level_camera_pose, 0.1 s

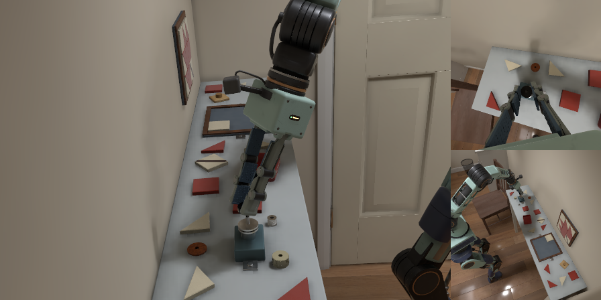R -1 415 664, -39 90 -19, -42 1 91, 27. Base. Camera 518, -4 44 90, 100 8 0
R500604416461590481458501591027 B500500500

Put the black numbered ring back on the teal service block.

R500607416461590481458501591025
